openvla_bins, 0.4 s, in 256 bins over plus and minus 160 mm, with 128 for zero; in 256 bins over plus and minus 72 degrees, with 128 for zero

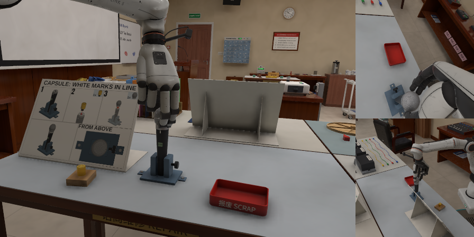R -46 -11 761, -12 84 53, 28 54 -79, 54, tips 21 27 177, 33 102 178, 9 103 178, -14 57 94, -30 56 84. Camera 364, 3 -97 -23

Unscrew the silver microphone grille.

129 128 127 128 127 128 85 128 128 128 128 123 128 128 124 128 128 128 128 128 128 128
